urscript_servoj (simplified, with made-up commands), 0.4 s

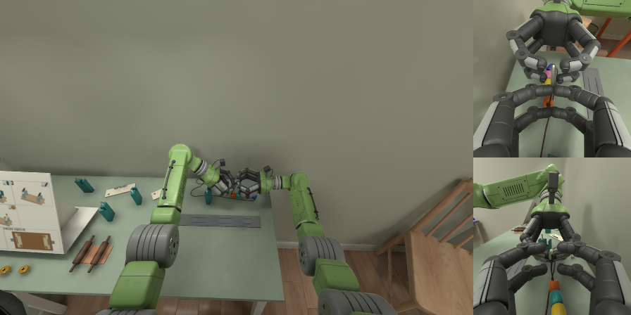R joints 4 29 18 41 127 -116 35, 610 19 102, -1 100 -3, 100 1 0, 15, tips 19 -16 130, 18 15 131, -18 15 131, -18 -15 131. L joints 2 15 60 27 89 -123 53, 606 37 72, 1 -72 -70, -100 -5 4, 0, tips 18 8 130, 18 -6 130, -18 -6 130, -18 6 130. Torso joints 632. Base. Camera 119 3 667, 76 2 -66, 3 -100 0
right: servoj([0.0654, 0.5006, 0.3154, 0.7092, 2.2108, -2.0209, 0.6171])
right: rq_move(226)
right: set_thumb([0.019, -0.016, 0.130])
right: set_index([0.018, 0.015, 0.131])
right: set_middle([-0.018, 0.015, 0.131])
right: set_ring([-0.018, -0.015, 0.131])
left: servoj([0.0369, 0.2635, 1.0392, 0.4642, 1.5507, -2.1407, 0.9210])
left: rq_move(255)
left: set_thumb([0.018, 0.008, 0.130])
left: set_index([0.018, -0.006, 0.130])
left: set_middle([-0.018, -0.006, 0.130])
left: set_ring([-0.018, 0.006, 0.130])
set_torso([0.632])
set_base([0.000, 0.000, 0.0000])

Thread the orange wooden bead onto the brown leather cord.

right: rq_move(225)
right: set_thumb([0.019, -0.015, 0.131])
right: set_ring([-0.018, -0.015, 0.130])
left: servoj([0.0058, 0.2619, 1.0863, 0.4710, 1.4646, -2.1828, 0.9799])
left: set_thumb([0.018, 0.000, 0.125])
left: set_index([0.018, 0.007, 0.122])
left: set_middle([-0.018, 0.007, 0.121])
left: set_ring([-0.018, -0.007, 0.122])
set_base([0.000, 0.000, -0.0002])
